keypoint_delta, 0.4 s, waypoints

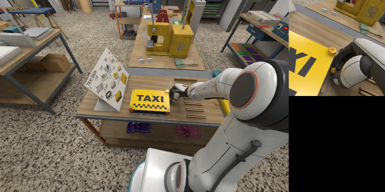R 208 673 521, -26 96 2, 7 0 100, 18, tips 22 47 176, 34 88 178, 9 85 178, -14 57 93, -31 56 85. Base. Head 11 51. Camera 708, 0 78 63, 100 0 0

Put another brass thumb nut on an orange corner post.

R499502499501501507500501491t500499500i500494500m500492500r499500500l500500500 B500500500
